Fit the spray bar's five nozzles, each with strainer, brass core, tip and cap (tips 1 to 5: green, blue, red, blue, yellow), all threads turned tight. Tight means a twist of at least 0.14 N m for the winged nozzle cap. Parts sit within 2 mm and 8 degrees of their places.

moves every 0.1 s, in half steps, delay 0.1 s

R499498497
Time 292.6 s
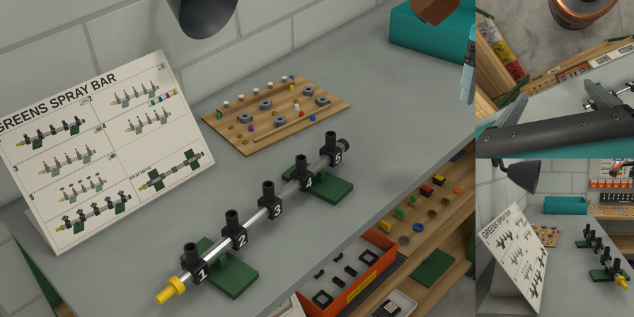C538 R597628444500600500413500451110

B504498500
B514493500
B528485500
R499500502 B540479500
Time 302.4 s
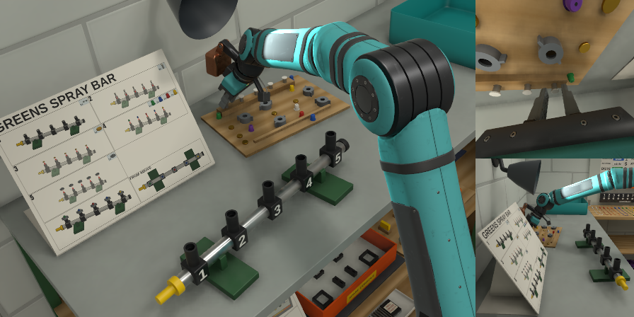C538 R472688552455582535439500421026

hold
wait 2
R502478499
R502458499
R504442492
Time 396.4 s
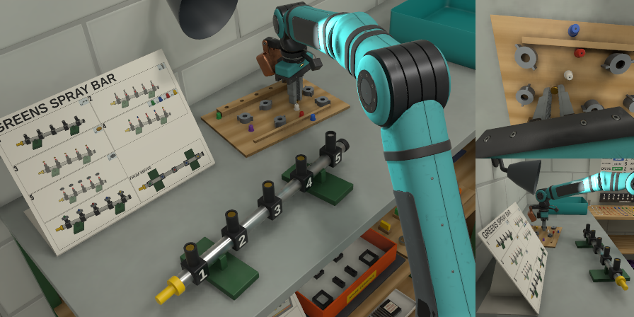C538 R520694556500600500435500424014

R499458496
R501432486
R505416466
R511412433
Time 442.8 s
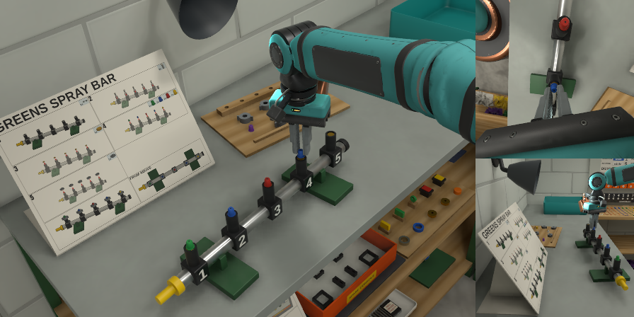C538 R515667462500600500408500538010

R502506499
R502504499
hold
hold
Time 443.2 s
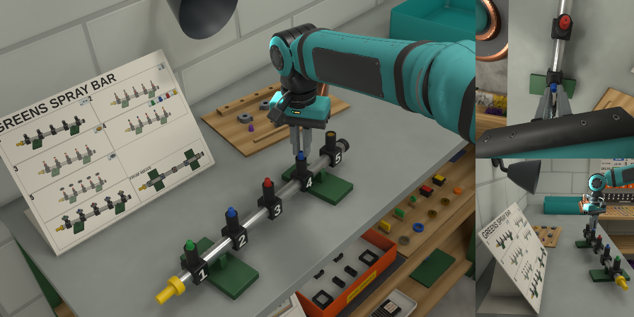C538 R515668462500600500408500538010

hold
hold
hold
R501500497500500500508
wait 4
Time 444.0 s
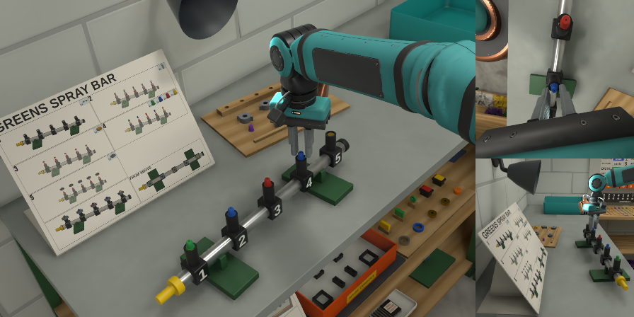C538 R515668462500600500408500538018

hold
R501482502
R500466511
R502462536500498500500
R502472566500494500504
R503490602500488500500
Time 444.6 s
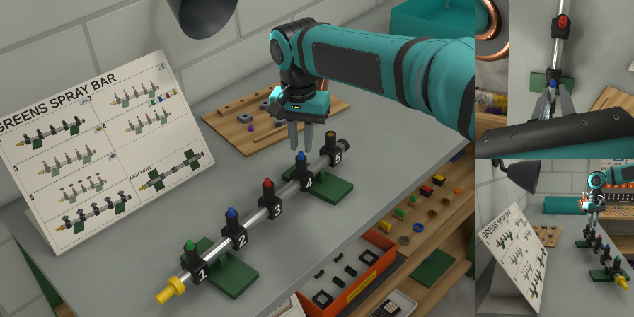C538 R515664464500600500408500538018

R505504630500482500500
R506516650500474500500
R507524657500466500500
R507530661502460499500
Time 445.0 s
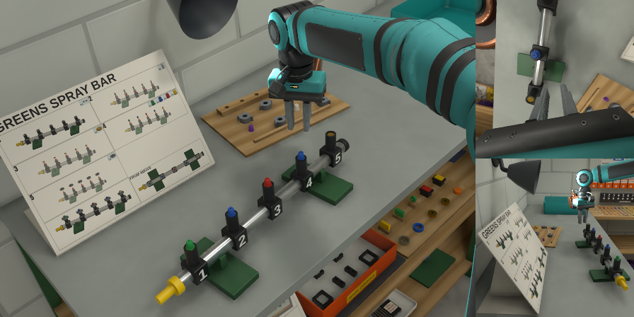C538 R515664482500600500405500530022

R507532660502452499500
R508534660502448500500
R506536659502444502500
R506538660502442502500
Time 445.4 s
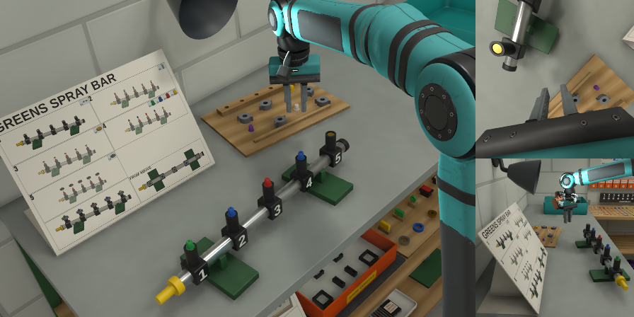C538 R516669508500600500400500506022

R505540660502444500500
R507540659500448500500
R506540660500452500500
R505540658500460500500
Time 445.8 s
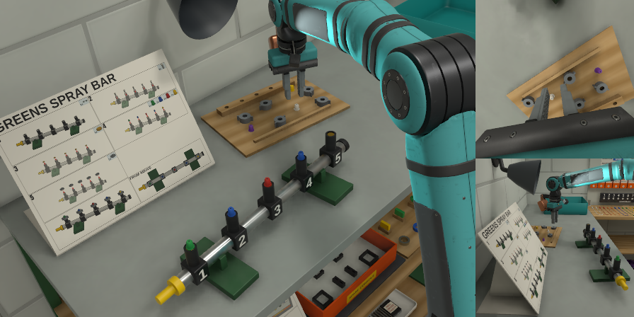C538 R517676534500600500403500475022

R507542654502466501500
R507542642502474501500
R505540622502480501500
R502536592
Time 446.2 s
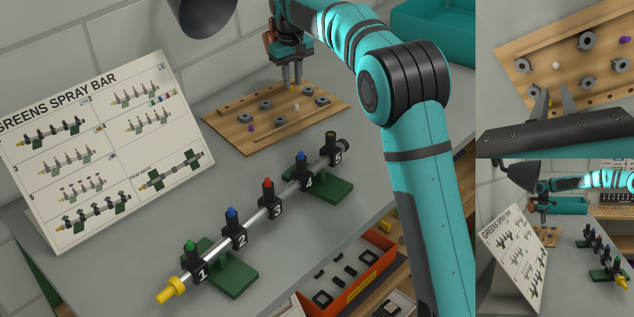C538 R518683559500600499410500456022

R502530562
R501520532
R501508514
hold
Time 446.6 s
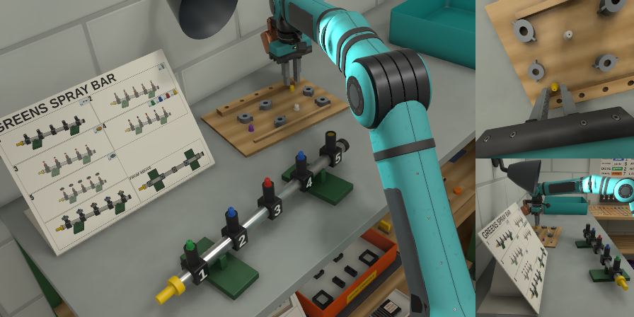C538 R519688572500600500413499451022

hold
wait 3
R497496496
hold
hold
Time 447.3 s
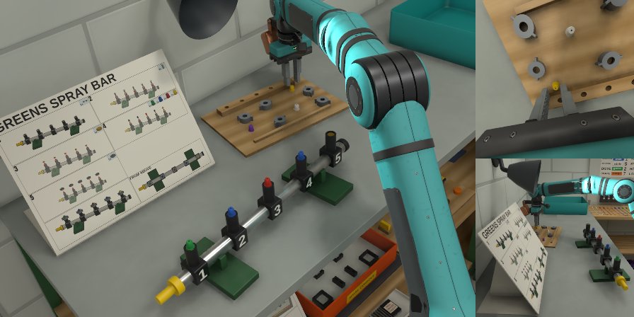C538 R519689572500600500413500452022

hold
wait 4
R497506496
R497514496
R497520496
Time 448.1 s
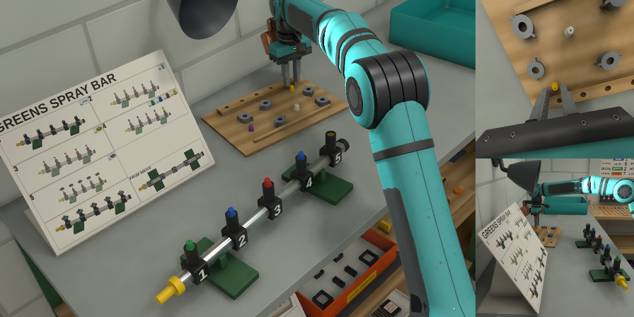C538 R519689572500600500413500452022

R499520497
R499514497
hold
hold
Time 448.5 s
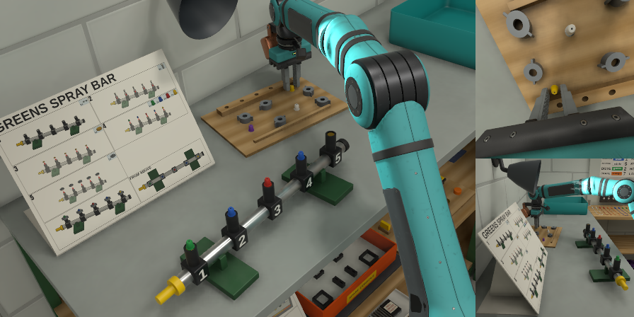C538 R518693572500600500413500452022

R499498497500500500486
hold
hold
hold
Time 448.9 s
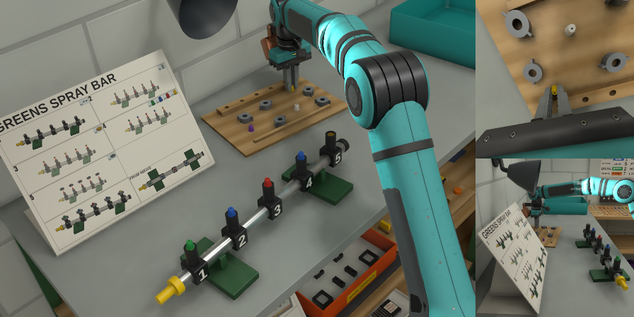C538 R518693572500600500413500452011

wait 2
R499476497
R500456496
R502432483
R506418464
R510418428
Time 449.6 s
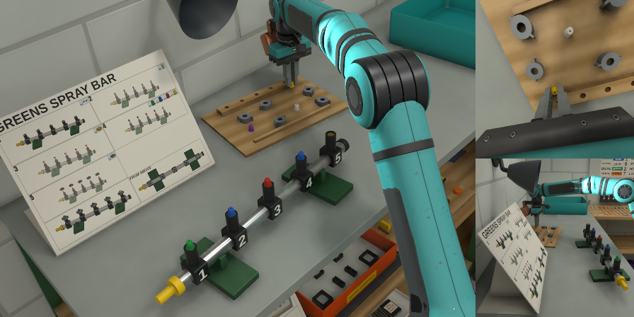C538 R518688572500600500413500452011

R515424394
R520434365
R522444348
R525456340
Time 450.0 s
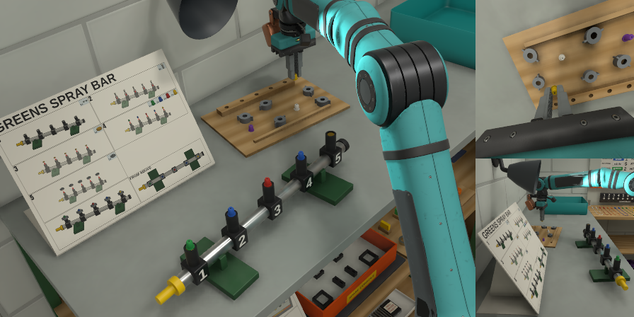C538 R521676558500600500413500452011

R524464337
R525468335501500498500
R525472335
R525474335
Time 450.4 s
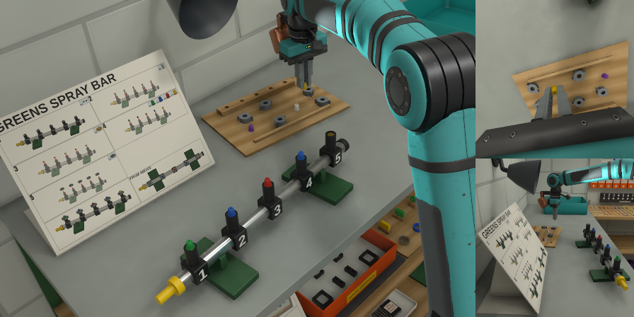C538 R525670533500600500413500452011

R525476335
R526478334
R525480335
R522484348
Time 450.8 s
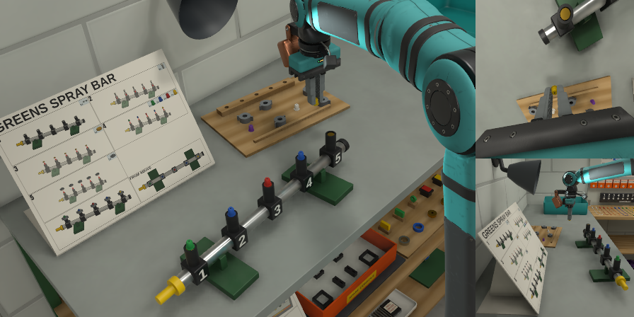C538 R529667507500600501413501451011

R519490367
R515500399
R510508428
R507508458
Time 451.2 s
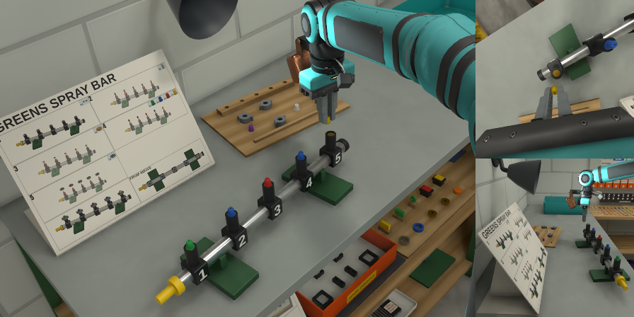C538 R532665485500600501413501451011

hold
hold
hold
hold
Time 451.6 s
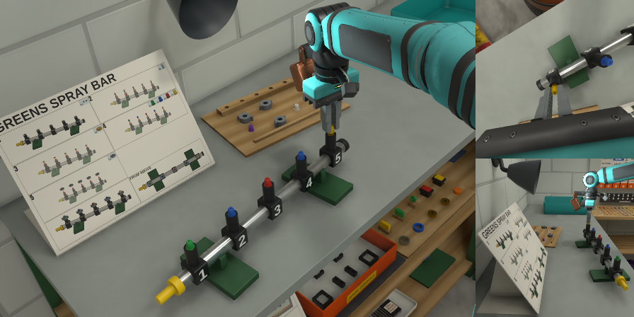C538 R533666480500600500413501451011

hold
hold
hold
hold
R501498498
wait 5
R498500499
R498502499
R498504499
R499506497
R501506498
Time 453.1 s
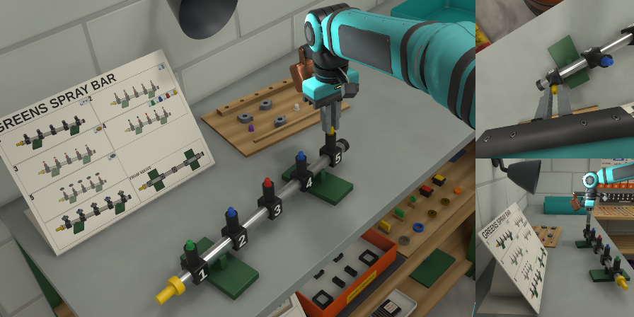C538 R533667480500600500413500452011

R501506498
hold
hold
hold
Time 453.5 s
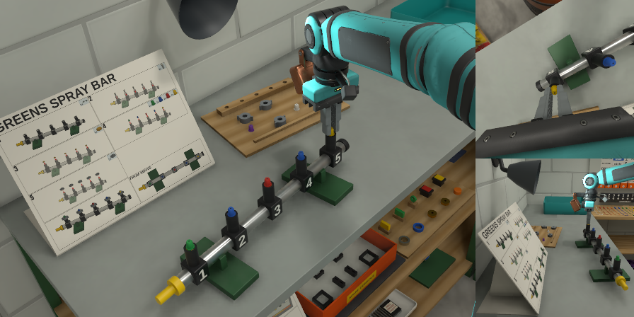C538 R533668480500600500413500451011

hold
hold
R499498497500500500508
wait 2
R501498498
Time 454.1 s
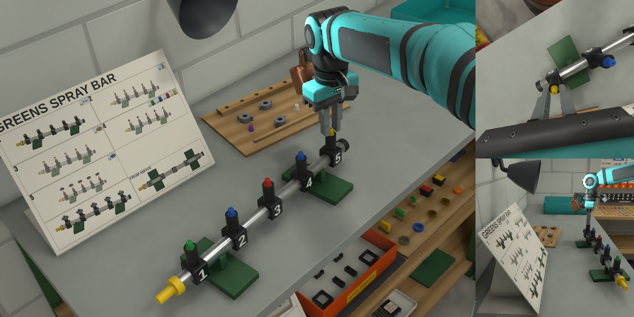C538 R533668480500600500413500451019

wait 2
R498482499
R495466504
R481462522502496501500
R464472544502492501526
R442494571503482502500
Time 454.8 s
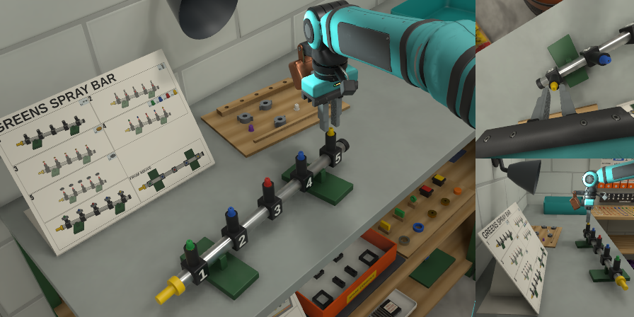C538 R532665481500600501413500451019

R426512593507472504500
R414528607509458508500
R408538614511444512500
R406542615514432515500
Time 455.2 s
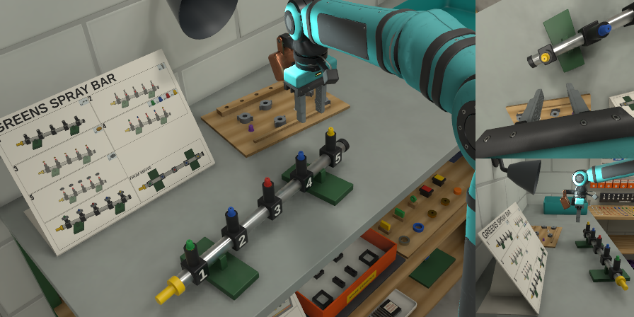C538 R521665494498600503420500440045

R407544612515426519500
R406546610515422522500
R405548610513424523500
R406552611510430520500
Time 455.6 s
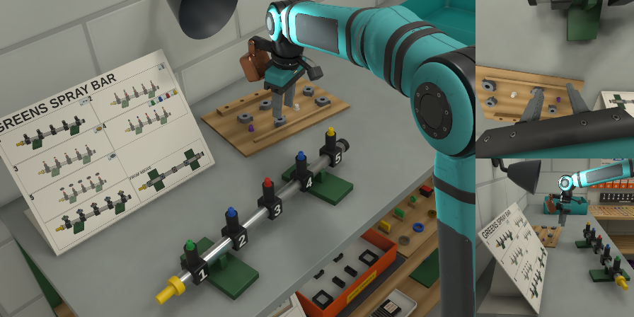C538 R507672512487599507448500414045

R408554609506440517500
R416552600505456513500
R427550585503468512500
R447542561
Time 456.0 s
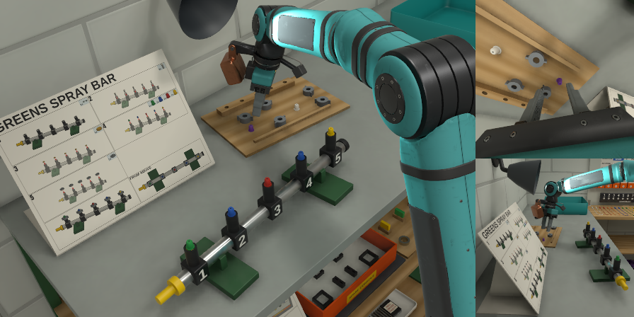C538 R492681530476597504481499402045

R464536540
R482522520
R493510509
R498502502
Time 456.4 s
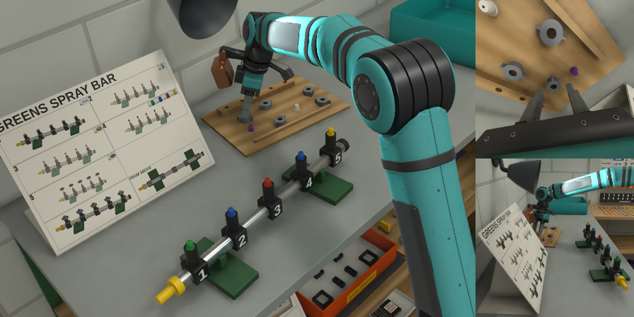C538 R485688538473596503489500401045

hold
hold
hold
hold
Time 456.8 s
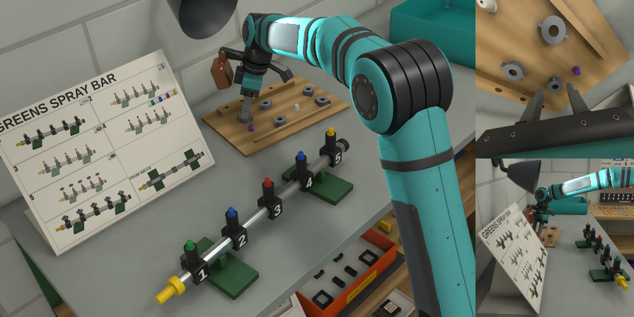C538 R484688539472596503488500401045

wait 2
R500506496
R498516496
R498526496
R498526498
R500518498
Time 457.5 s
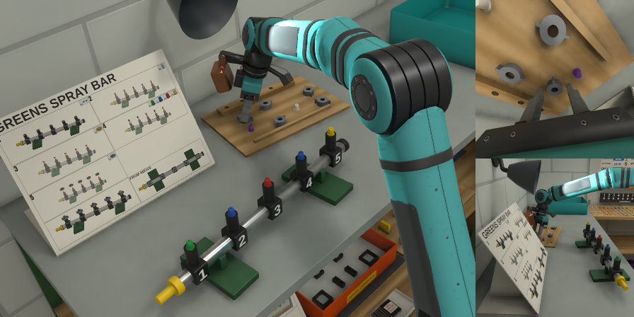C538 R484691539472596503488500401045

hold
hold
R500500498500500500481
hold
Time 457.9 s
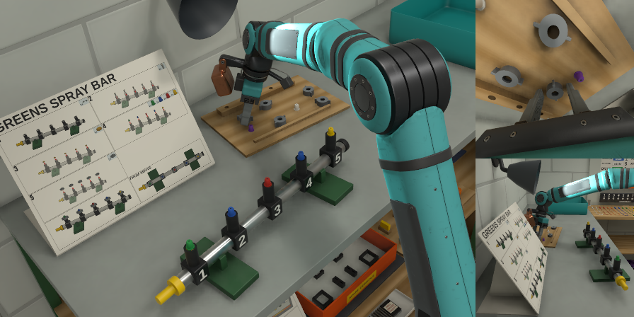C538 R484693539472596503488500401045

R500498498
hold
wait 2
R500478498
R502456496
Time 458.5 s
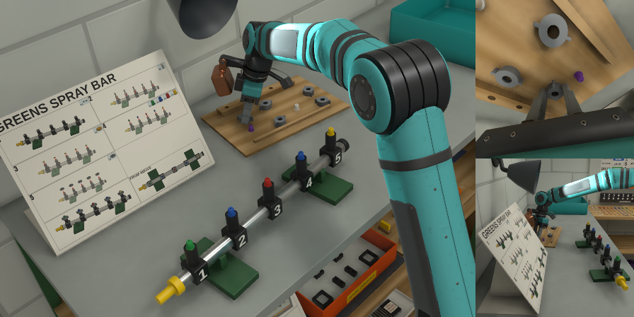C538 R484693539472596503488500401030

R506440481500498500500
R511436458500496500500
R517444422500492500500
R520452387500490500500
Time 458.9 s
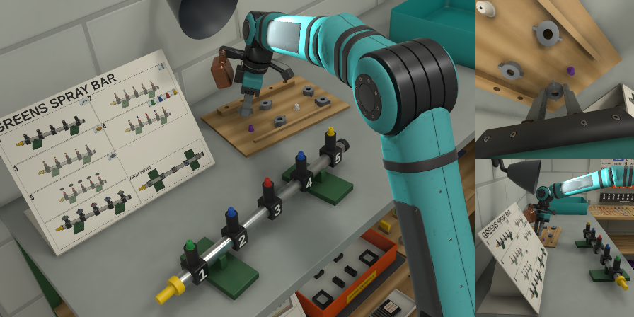C538 R485685535472596503490500401030

R512460358500486500500
R499462342500482500500
R483464335500476498500
R473466331500472498500
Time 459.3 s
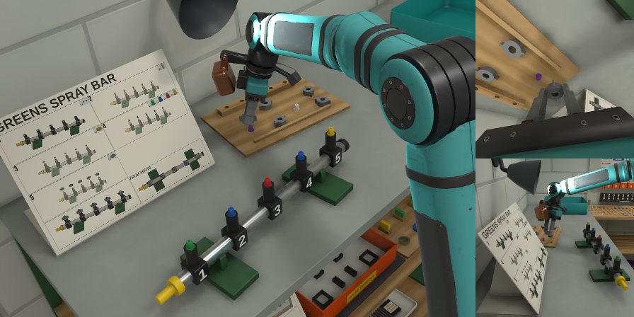C538 R487679514472596501497500400030

R469466330500468500500
R465466331498466500500
R463464331498464500500
R460464332498462500500
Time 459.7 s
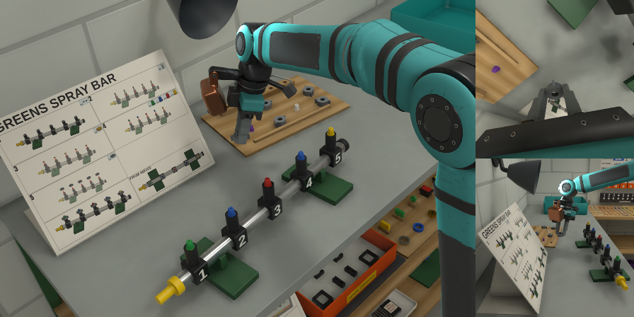C538 R482674487473596497515501401030

R458466332498460500500
R458466333498460500500
R456466334499462502500
R456464333499464502500
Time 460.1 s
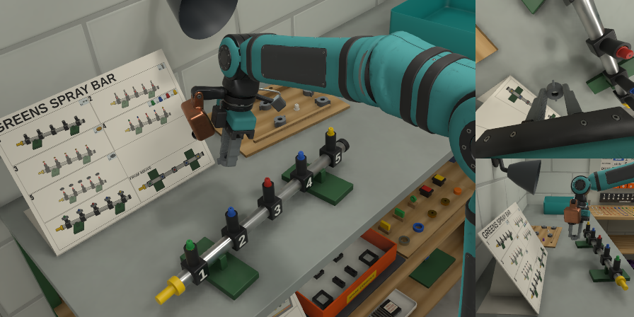C538 R475669461475596491535500406030

R455466333499468502500
R455466334497472501500
R456470333498476499500
R457472336497480501500
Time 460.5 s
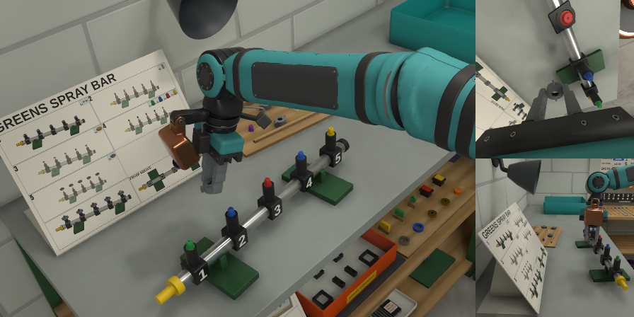C538 R468664435476596487551501414030

R460478347499482502500
R464484365499486502500
R472496396
R480506427
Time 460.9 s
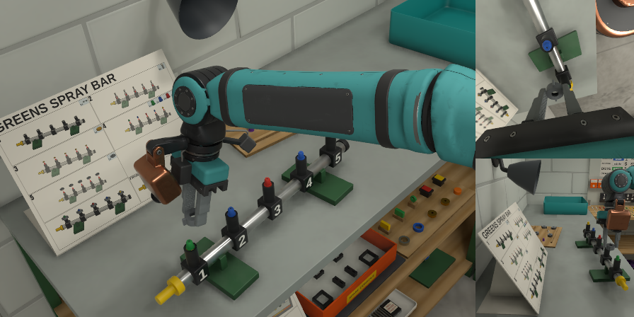C538 R462661411478596485559501419030

R489508460
hold
hold
hold
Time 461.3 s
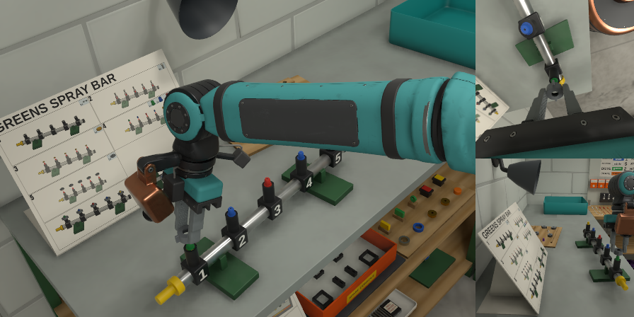C538 R460662404478596484559500420030

R501498498
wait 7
R503498500
hold
hold
R504500498
R504504498
R504510498
R504512498
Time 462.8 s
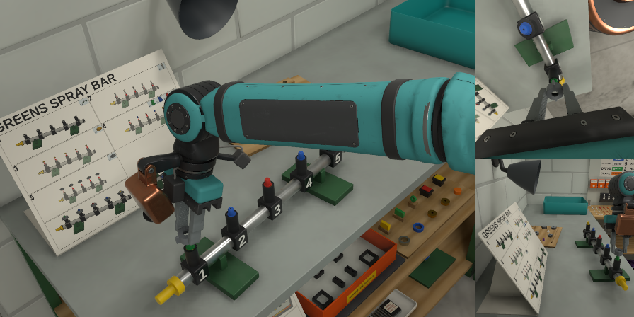C538 R460663404478596484559500420030

R501512498
R501512498
R501512498
R503512500
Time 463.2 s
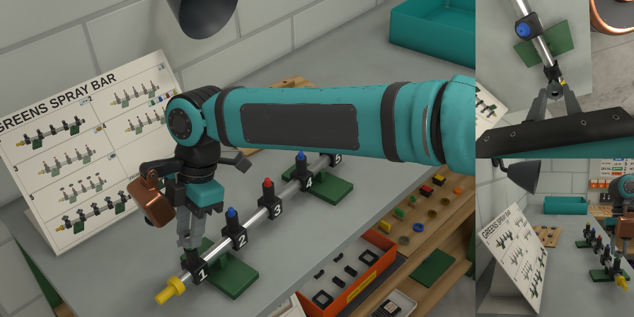C538 R460665404478596484559500420030

R503512500
R503514500
R501514498
R501514498
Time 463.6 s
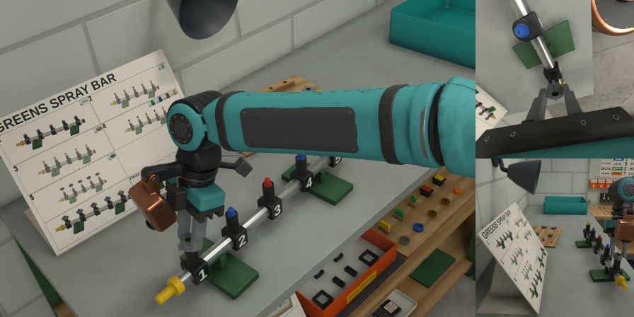C538 R460667404478596484559500420030

R501512498
R501498498
hold
hold
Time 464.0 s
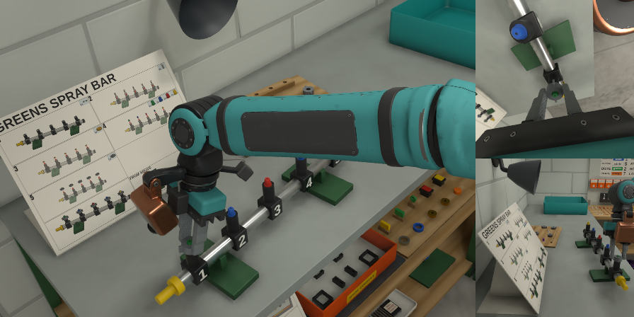C538 R460669404478596484559500419030

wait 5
R501498498
hold
R500500500
hold
hold
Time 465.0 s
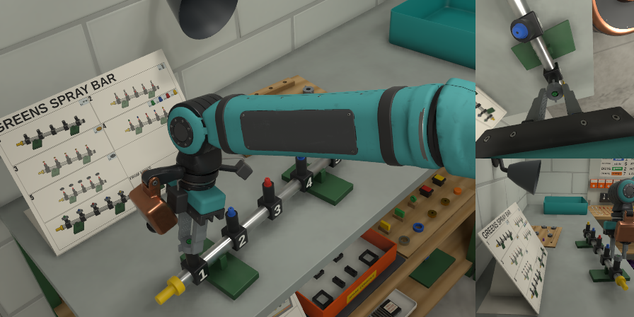C538 R460668404478596484559500420030

hold
hold
R500502497
R500504497
R500508497
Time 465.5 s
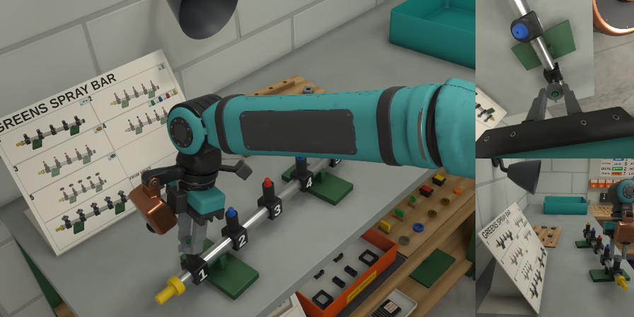C538 R460669404478596484559500420030

R500508500
R500506500
hold
R501498498
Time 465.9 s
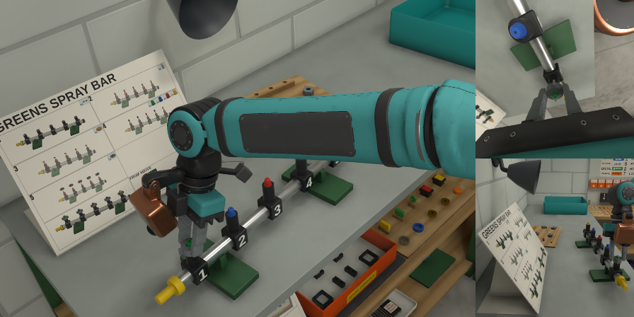C538 R460670404478596484559500420030

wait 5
R501498498500500500511
hold
hold
R502498501502500501500
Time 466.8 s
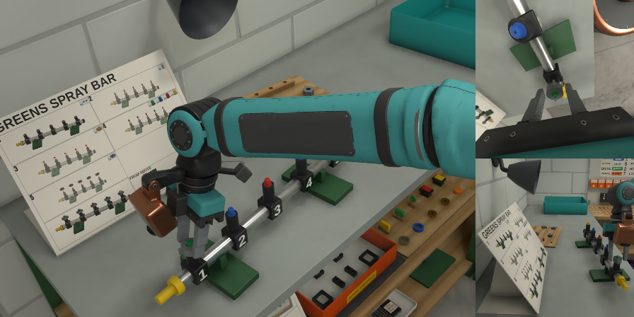C538 R460670404478596483559500420041

hold
R503498500507500490500
R501498498517500477500
R501498498524500468500
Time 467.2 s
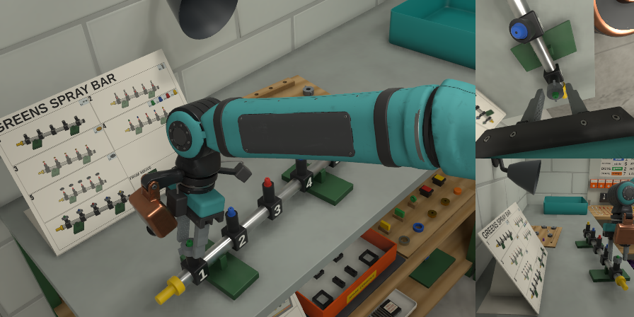C538 R460670404480597485559500420041

R501498498527500463500
R501498498523500469500
hold
hold
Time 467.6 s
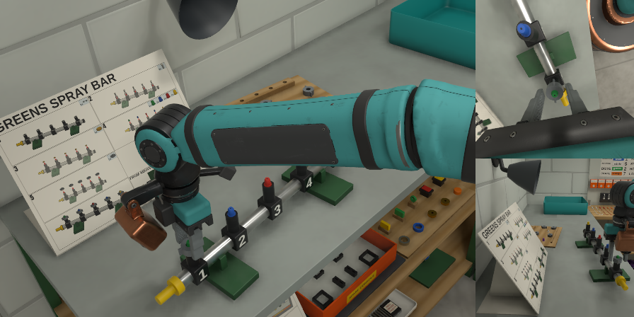C538 R460670404498600498559500420041

R503496500504500498484
hold
hold
hold
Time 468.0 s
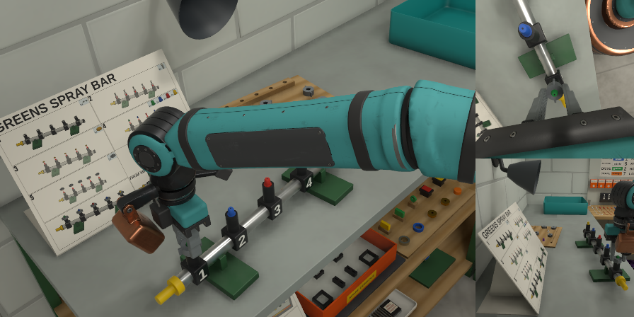C538 R460670404500600500559500420030

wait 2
R503498500500544500500
R503498500500588500500
R503498499500622500500
R503498499502636501500
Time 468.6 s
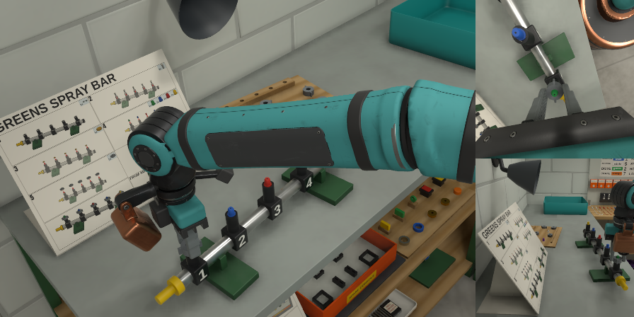C538 R460670404500600500544500410030

R502498499500640500500
R502498498500642500500
R504498500500642500500
R504498499500642500500
